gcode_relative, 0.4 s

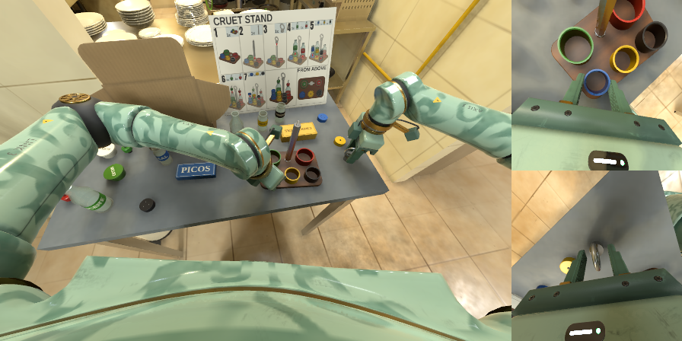R 484 -288 29, 0 0 -100, -98 21 0, 40. L 388 -30 37, 31 -29 -91, -70 -72 -1, 44. Base. Camera 144 3 471, 51 2 -86, 4 -100 0

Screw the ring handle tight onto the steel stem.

T1 G91 G1 X-0.1 Y0.7 Z-0.1 A0.0 B0.0 C-0.2 S0.0
T2 G91 G1 X0.0 Y0.0 Z0.0 A0.0 B0.0 C0.0 S34.4
